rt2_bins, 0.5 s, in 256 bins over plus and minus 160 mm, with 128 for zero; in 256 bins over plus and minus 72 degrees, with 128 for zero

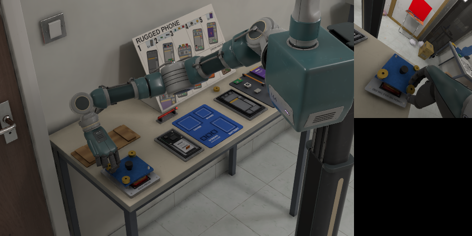R 549 -259 53, 0 -1 -100, -33 94 -1, 22, tips 15 28 125, 24 64 125, 6 65 125, -10 40 66, -21 39 60. Base. Camera 743 1048 1205, -25 -76 -60, -94 33 -2

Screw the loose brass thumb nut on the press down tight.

0 128 128 127 127 128 77 214 128 132 127 128 126 127 128 125 128 128 128 128 128 128 127 128 128 128
